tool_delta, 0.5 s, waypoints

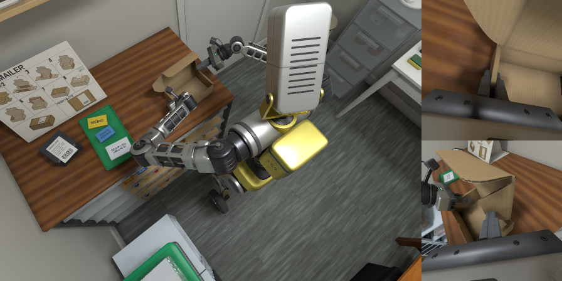R -13 925 726, -81 55 -19, -23 0 97, 0. L -146 1020 586, -44 76 47, 73 -1 69, 9. Base. Camera 1921, 4 94 35, 100 -5 0

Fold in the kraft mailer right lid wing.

R524511538478517513500 L499500502500500500491 B500500500
